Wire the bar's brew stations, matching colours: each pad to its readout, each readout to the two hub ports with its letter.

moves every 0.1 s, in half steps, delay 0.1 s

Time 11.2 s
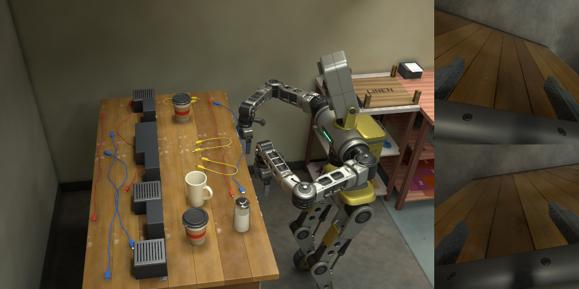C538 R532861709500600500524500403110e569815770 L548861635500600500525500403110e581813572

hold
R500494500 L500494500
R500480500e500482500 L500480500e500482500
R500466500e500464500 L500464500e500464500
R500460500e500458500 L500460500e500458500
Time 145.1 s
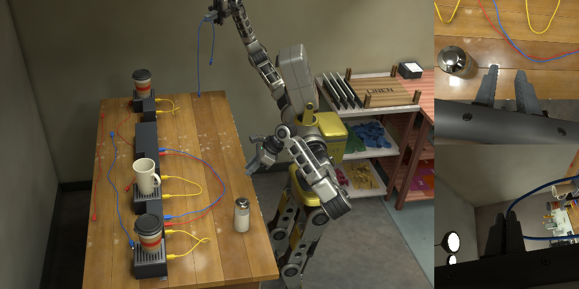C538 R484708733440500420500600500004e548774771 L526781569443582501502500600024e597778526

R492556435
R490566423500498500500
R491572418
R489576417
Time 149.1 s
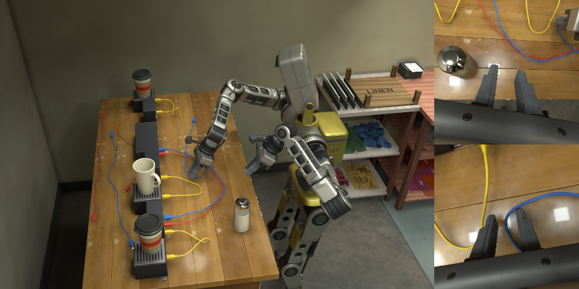C538 R471824612452586486480505598027e514770689 L526781570443582501502500600024e597778526

R500498500
R500488500
R499476502
R498462518500508500500
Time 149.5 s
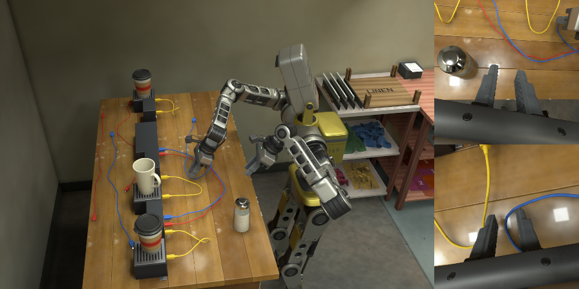C538 R471820612452586486481505598027e514769689 L526781569443582501502500600024e597778526

R497456541501520498500
R499462575502536497500
R497474608502550497503
R496486628502558497500
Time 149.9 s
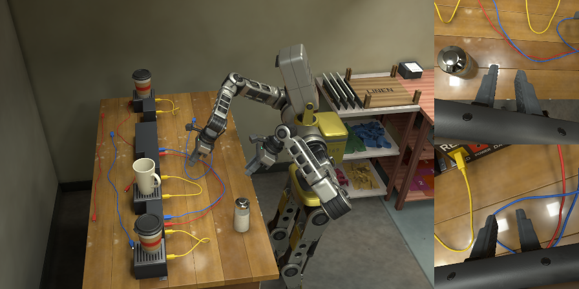C538 R471813631451587502512505599030e516762698 L526781569443582501502500600024e597778526

R496492635502564497500e507474566
R499496639500566496500e509478568
R500500638502566494503
R501504639502566494500
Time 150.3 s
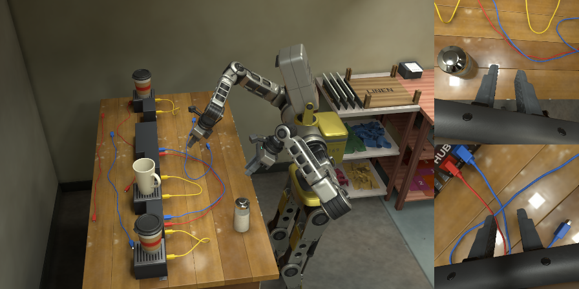C538 R470812657459589521552503585033e517758713 L526781569443582501502500600024e597778526

R501504639500566496500
R502506637499566494500
R502510634499564494500
R503514625500560496500
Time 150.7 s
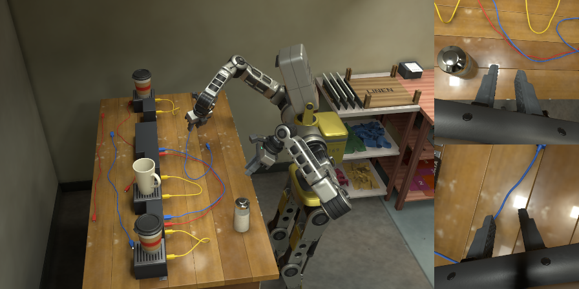C538 R471814687477590537586501550033e519760729 L526781569443582501502500600024e597778526

R503514611499556497500e516508553
R503512580499542497500
R502510549499524497500
R500506522501510498500
